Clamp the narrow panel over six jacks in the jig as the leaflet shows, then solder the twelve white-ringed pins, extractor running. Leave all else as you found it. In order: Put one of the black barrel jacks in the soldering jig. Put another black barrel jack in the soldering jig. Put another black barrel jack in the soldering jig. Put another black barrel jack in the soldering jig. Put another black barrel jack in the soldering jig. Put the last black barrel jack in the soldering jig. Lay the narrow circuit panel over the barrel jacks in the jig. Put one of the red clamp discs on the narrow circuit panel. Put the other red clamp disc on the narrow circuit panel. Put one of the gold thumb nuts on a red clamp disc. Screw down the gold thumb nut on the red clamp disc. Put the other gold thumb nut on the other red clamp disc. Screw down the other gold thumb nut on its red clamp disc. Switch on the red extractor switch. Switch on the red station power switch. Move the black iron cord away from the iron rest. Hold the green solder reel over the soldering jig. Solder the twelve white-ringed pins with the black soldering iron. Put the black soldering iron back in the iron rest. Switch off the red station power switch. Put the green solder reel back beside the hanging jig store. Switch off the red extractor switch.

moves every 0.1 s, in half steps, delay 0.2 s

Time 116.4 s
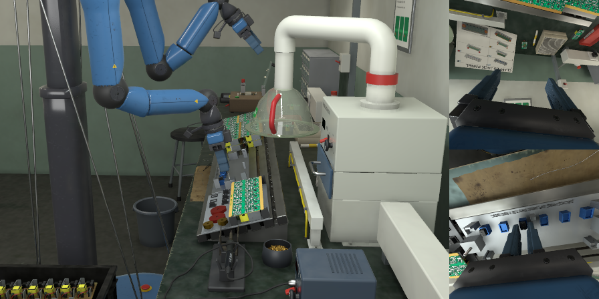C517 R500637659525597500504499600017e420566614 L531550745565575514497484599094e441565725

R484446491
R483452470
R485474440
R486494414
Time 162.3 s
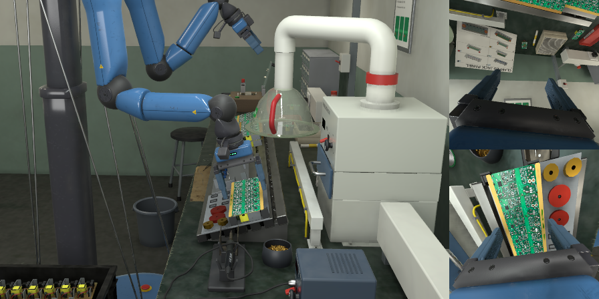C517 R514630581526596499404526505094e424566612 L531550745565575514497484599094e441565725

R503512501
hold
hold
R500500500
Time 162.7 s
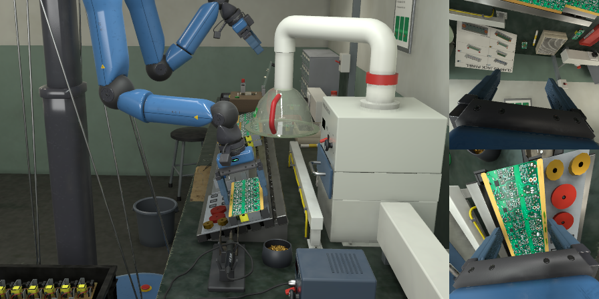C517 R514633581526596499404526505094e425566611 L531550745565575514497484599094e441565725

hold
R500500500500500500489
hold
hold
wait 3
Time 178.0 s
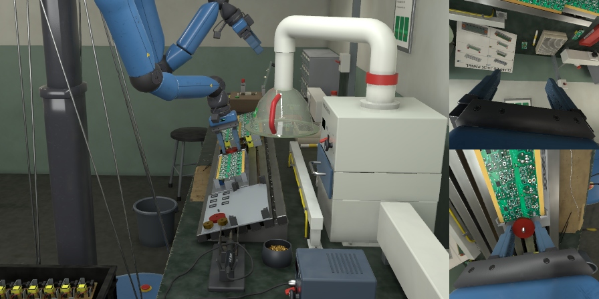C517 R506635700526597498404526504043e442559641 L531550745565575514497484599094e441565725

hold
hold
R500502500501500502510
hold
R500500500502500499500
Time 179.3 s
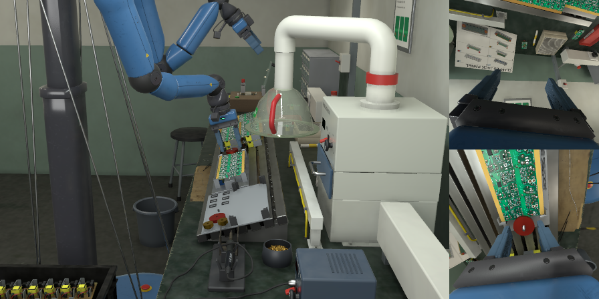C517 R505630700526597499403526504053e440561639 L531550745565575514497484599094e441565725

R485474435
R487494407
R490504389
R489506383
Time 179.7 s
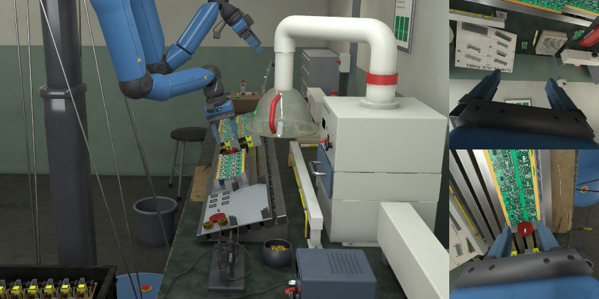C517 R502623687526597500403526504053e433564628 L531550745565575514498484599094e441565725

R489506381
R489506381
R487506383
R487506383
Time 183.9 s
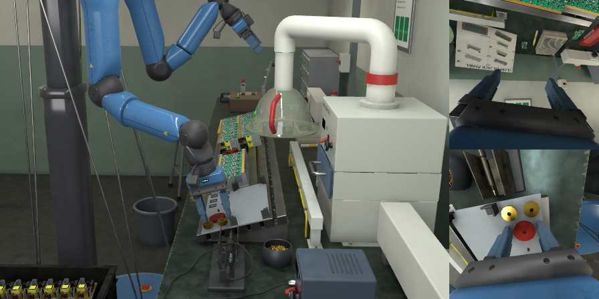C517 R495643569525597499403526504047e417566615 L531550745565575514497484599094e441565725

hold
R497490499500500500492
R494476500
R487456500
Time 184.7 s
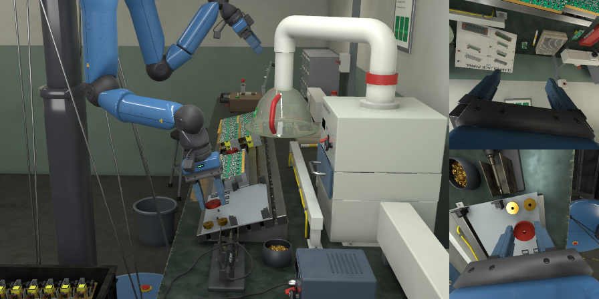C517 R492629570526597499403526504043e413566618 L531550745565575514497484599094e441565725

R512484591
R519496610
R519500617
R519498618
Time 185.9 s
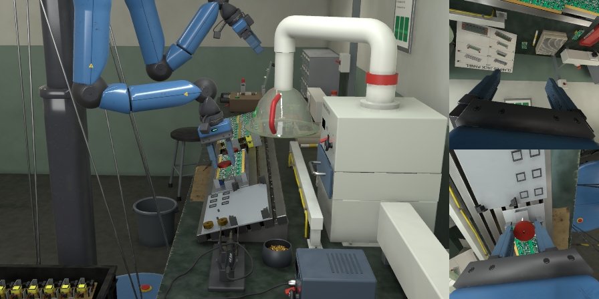C517 R500626632526597499403526504043e408566610 L531550745565575514497484599094e441565725

R503508501
hold
hold
hold
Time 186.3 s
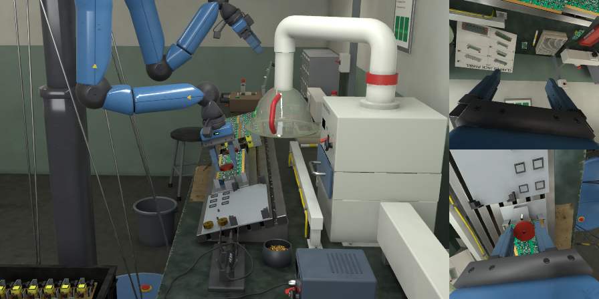C517 R501629633526597499403526504043e410566611 L531550745565575514497484599094e441565725

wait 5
R499500492
R498500484
R498502477
R499504475497500499500
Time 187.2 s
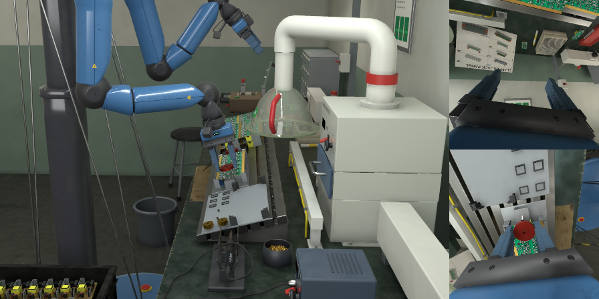C517 R501629630526597499403526504043e409566611 L531550745565575514497484599094e441565725

R502508482
R503514490
R506520498
R506524500
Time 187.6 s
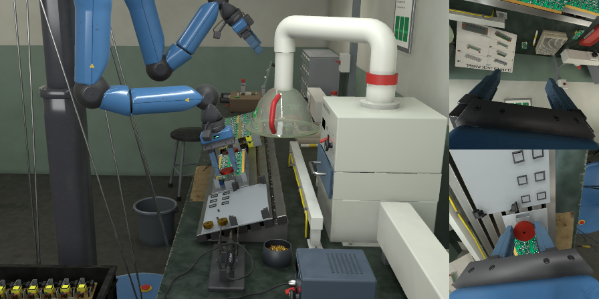C517 R502631627526596498404526504043e409566611 L531550745565575514497484599094e441565725

R506520500
R504512499
R502506499
hold
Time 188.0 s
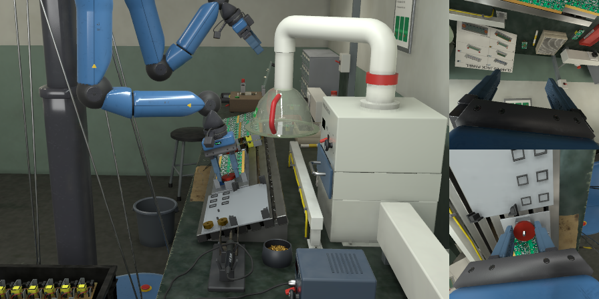C517 R503635627526597498404526504043e410566612 L531550745565575514497484599094e441565725

hold
hold
R500502500500500500510
hold
hold
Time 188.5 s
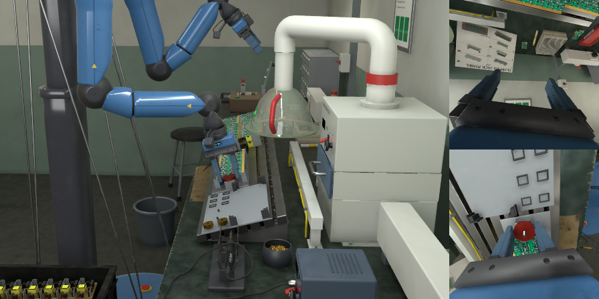C517 R503635627526597498404526504043e410566612 L531550745565575514497484599094e441565725

hold
R500496500
R496482501
R489468500
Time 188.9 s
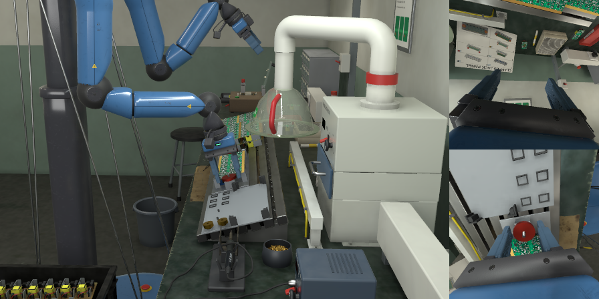C517 R503635627526597498404526504053e410566612 L531550745565575514497484599094e441565725

R484454491502506499500
R480446480504514501500
R478462451511532500500
R477490419515552499500
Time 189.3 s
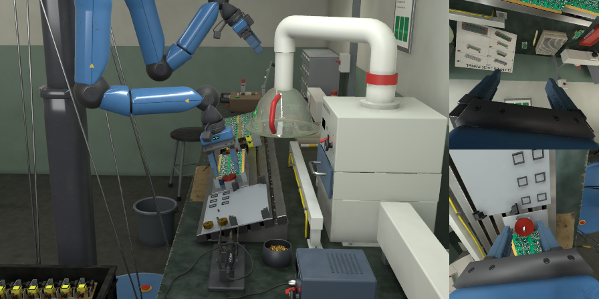C517 R501627625526596499404526507053e406565611 L531550745565575514497484599094e441565725

R475504396517568500500
R474508386519574500500
R475510379521578499500
R473512380521578499500
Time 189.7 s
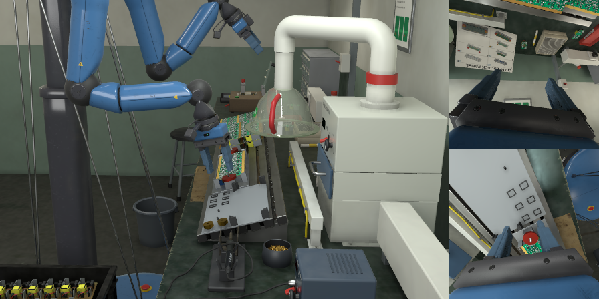C517 R496625607526597499416523549053e401564616 L531550745565575514498484599094e441565725

R473512380519578500500
R474510380519578500500
R476510385517574500500
R480514397515566501500
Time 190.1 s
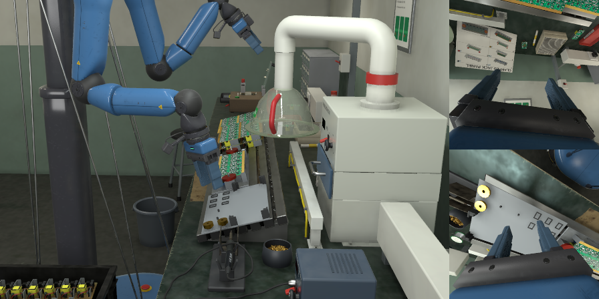C517 R490627581527596500458512590053e407565622 L531550745565575514497484599094e441565725

R489526423513550500500
R499538449507532502500
R504538475503516501500
R505526492
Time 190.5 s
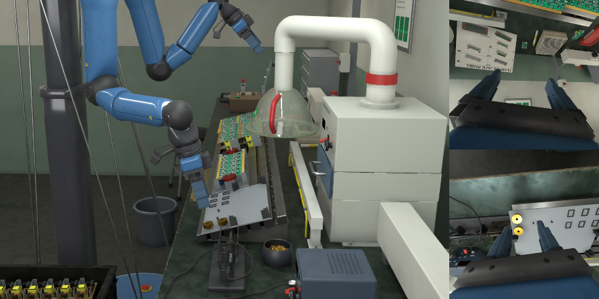C517 R487631561527596500500500600053e416566617 L531550745565575514498484599094e441565725

R504512501
hold
R500500500
hold
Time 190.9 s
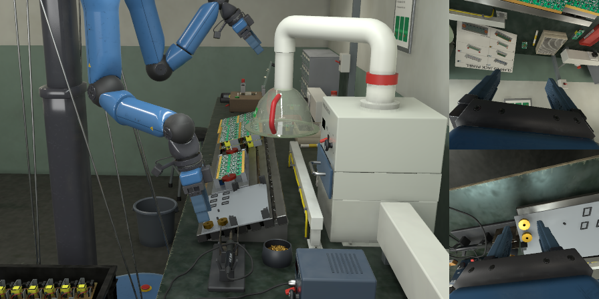C517 R488636560526596499504500600053e417566616 L531550745565575514497484599094e441565725

hold
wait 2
R502508499500500500481
R506516498
R508524499
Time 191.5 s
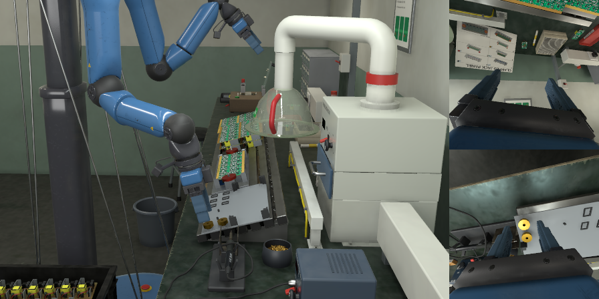C517 R488637559526596499504500600053e417566616 L531550745565575514497484599094e441565725

R508530499
R506524500
R504514501
hold
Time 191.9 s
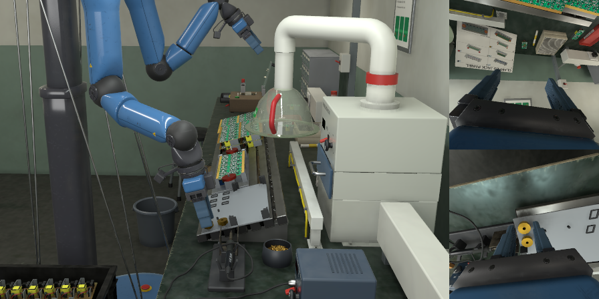C517 R490642559526597499504500600034e419566614 L531550745565575514497484599094e441565725

hold
hold
R500500500500500500466
hold
hold
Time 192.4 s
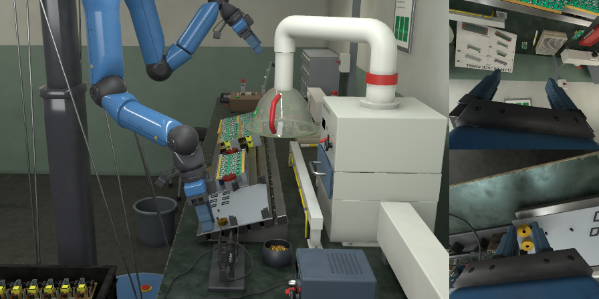C517 R490643559526596499504500600034e419566614 L531550745565575514497484599094e441565725

hold
hold
hold
R496492499
R492474501
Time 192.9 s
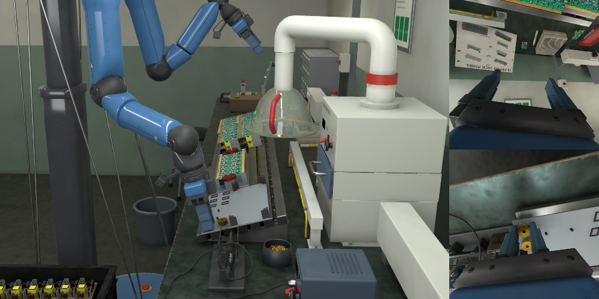C517 R490644559526597499504500600026e419566614 L531550745565575514497484599094e441565725

R488452502
R481428505500498500500
R482428521498490501500
R492450548494474500500
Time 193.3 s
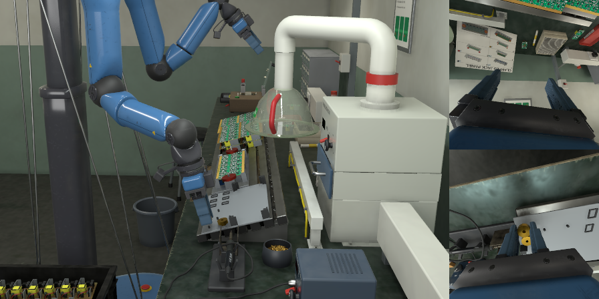C517 R487633560526596499503500600026e416566617 L531550745565575514497484599094e441565725

R503474580488456502500
R511490607485442501500
R515496622483434500500
R514496627483432500500
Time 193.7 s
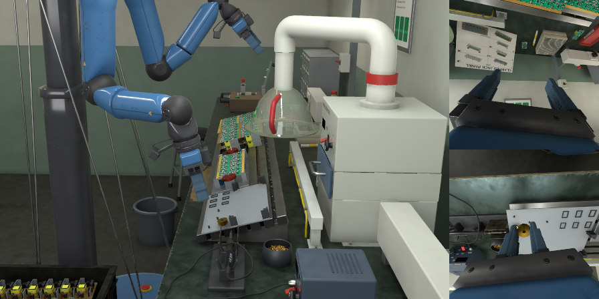C517 R487626573526597498479507598026e407565622 L531550745565575514497484599094e441565725

R514496627483432500500
R515498629483430500500
R515498629484430502500
R517498628485432501500
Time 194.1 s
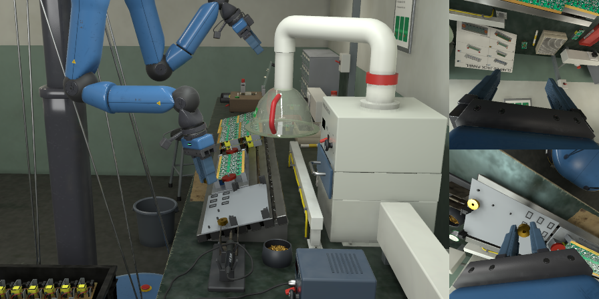C517 R489625600526597498434519573026e396563617 L531550745565575514497484599094e441565725

R518498625485432501500
R517498628484430502500
R515496631484430502500
R515496629484430502500
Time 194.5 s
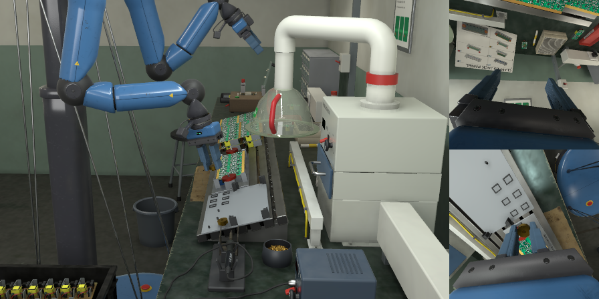C517 R493625628526597498407526528026e402564608 L531550745565575514497484599094e441565725

R515498629484430502500
R515498629484430502500
R515496631484430502500
R517496628482432502500
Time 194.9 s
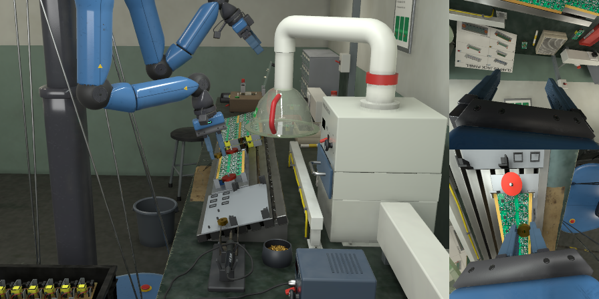C517 R496624659526596499409524467026e417566611 L531550745565575514497484599094e441565725

R517496628482432502500
R515496624484434502500
R513498612485440501500
R513504589490452502500
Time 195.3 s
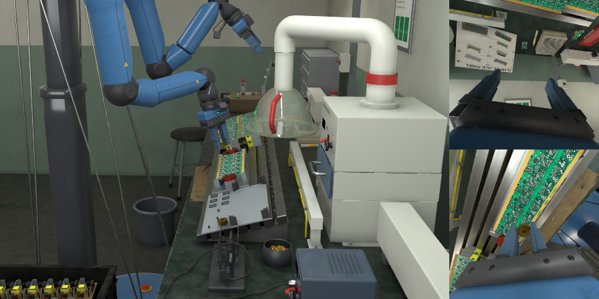C517 R499624687526597498437515424026e431565627 L531550745564575514497484599094e441565725

R510512558494468500500
R508518527498484501500
R505516507
R504508501500500500500
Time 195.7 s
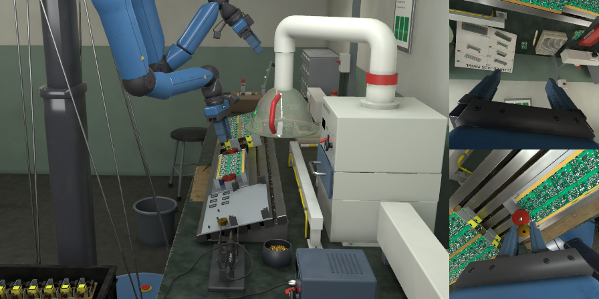C517 R501626700526597499458510410026e438561637 L531550745565575514497484599094e441565725

hold
hold
hold
hold
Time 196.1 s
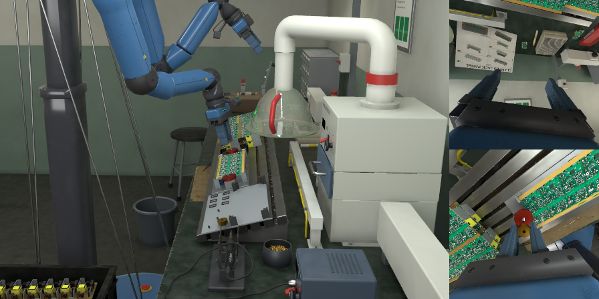C517 R501627700526597499459510409026e438561638 L531550745565575514497484599094e441565725

hold
hold
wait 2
R502500499
R505500496
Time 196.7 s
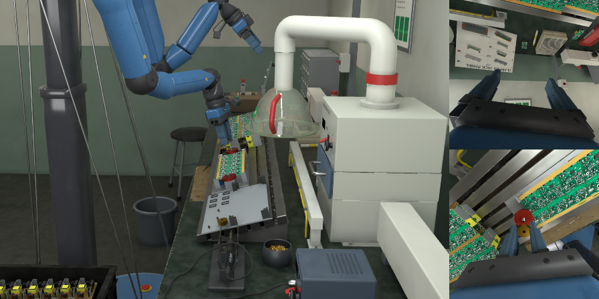C517 R501627700526597499459510409026e438561638 L531550745565575514497484599094e441565725

R509500495
R509500495
R507502495
R506508498
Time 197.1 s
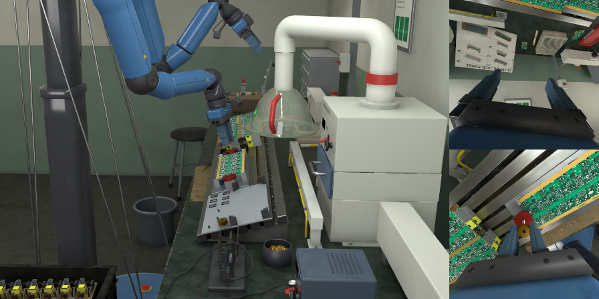C517 R503628700526597499459510409026e439561638 L531550745565575514497484599094e441565725

R504510499
R504508499
R504508499
R504510499500498500500
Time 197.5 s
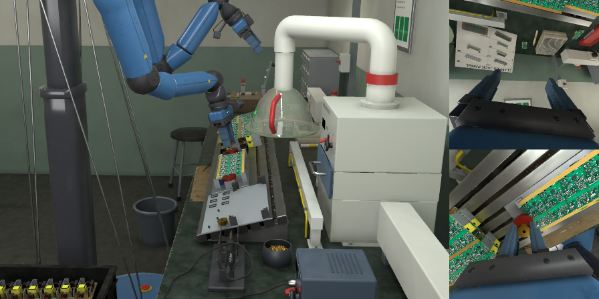C517 R504630699526597499459510409026e439561638 L531550745565575514497484599094e441565725

R504510499
R502508499
hold
hold
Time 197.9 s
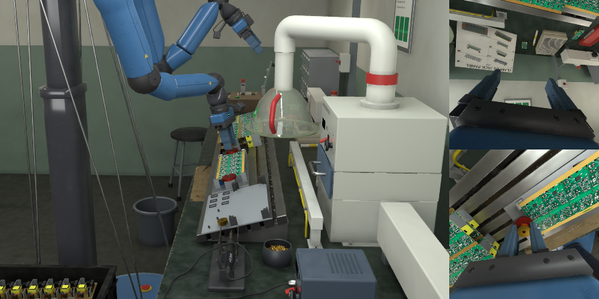C517 R505632699526597499460510409026e440560639 L531550745565575514497484599094e441565725

R500502500513546500500
R500502500525590497500
R500502500529606498500
R500502500529606498500
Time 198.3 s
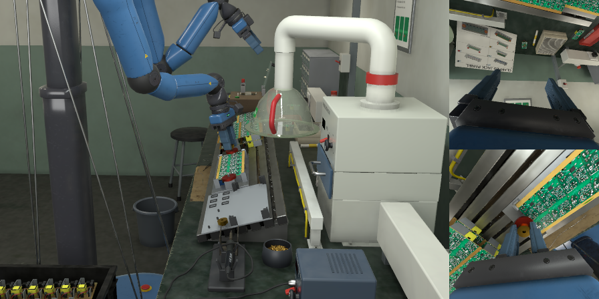C517 R505632699526597499426519436026e440560639 L531550745565575514497484599094e441565725

R500502500529606498500
R500502500529608498500
R500502500529608498500
R500502500529608498500
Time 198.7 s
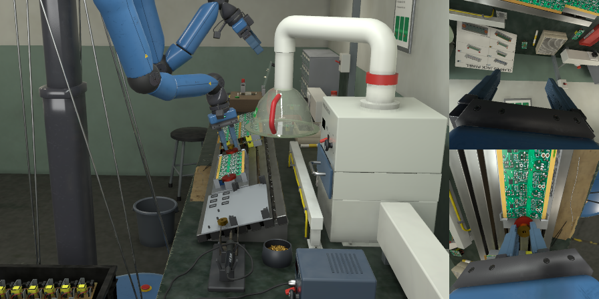C517 R505632699526597499404526513026e440560639 L531550745565575514497484599094e441565725

R499504498529608498500
R499504498529606498500
R499504498529606498500
R500504500529608498500
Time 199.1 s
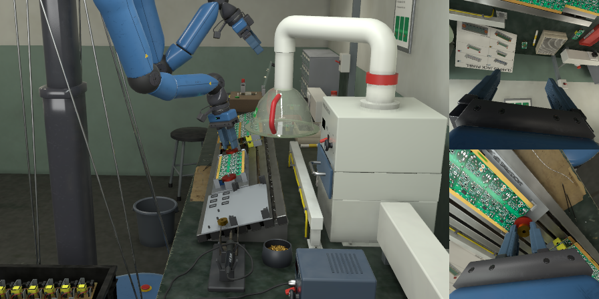C517 R505632699526597499446516582026e440560639 L531550745565575514497484599094e441565725

R500504500529608498500
R500504500529608498500
R500504500529608498500
R498504501529606498500
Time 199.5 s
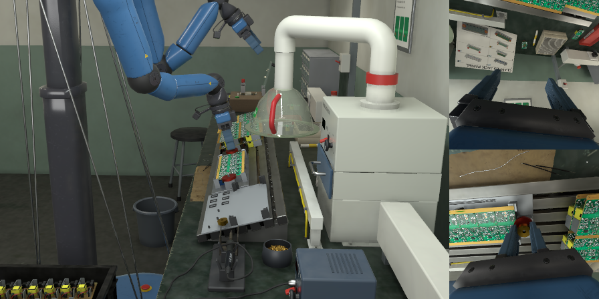C517 R505632699526597499513498599026e440560639 L531549745565575514497484599094e441565725

R498504501529606498500
R498504501530608500500
R500504500532608499500
R500504500531608497500
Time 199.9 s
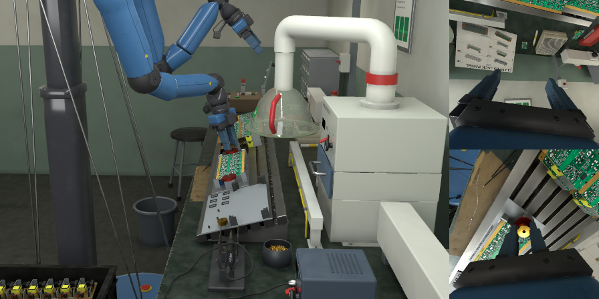C517 R505632699526597499585478547026e440560639 L531550745565575514497484599094e441565725

R500504500529606498500
R500504500527600499500
R501504502516562498500
R501504502506522500500
